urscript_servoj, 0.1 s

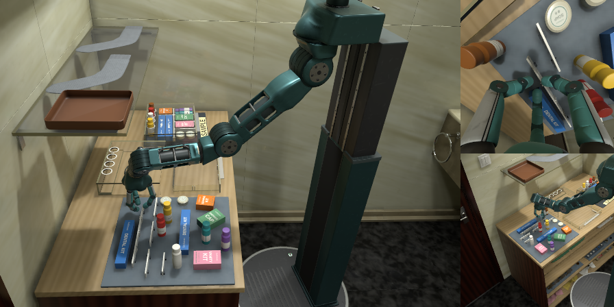R joints -1 43 46 -39 -79 -102, 622 -56 69, 0 0 -100, -31 95 0, 17, tips 0 -17 153, 15 9 153, -15 8 152. Torso joints 710. Base. Camera 626 1016 1014, -24 -79 -57, -96 26 4
servoj([-0.0223, 0.7518, 0.8025, -0.6812, -1.3721, -1.7818])
rq_move(225)
set_thumb([0.000, -0.017, 0.153])
set_index([0.015, 0.009, 0.153])
set_middle([-0.015, 0.008, 0.152])
set_torso([0.710])
set_base([0.000, 0.000, 0.0000])

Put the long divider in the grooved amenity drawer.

servoj([-0.0222, 0.7606, 0.7838, -0.6838, -1.3717, -1.7664])
rq_move(224)
set_middle([-0.015, 0.009, 0.153])
set_base([0.000, 0.000, -0.0001])
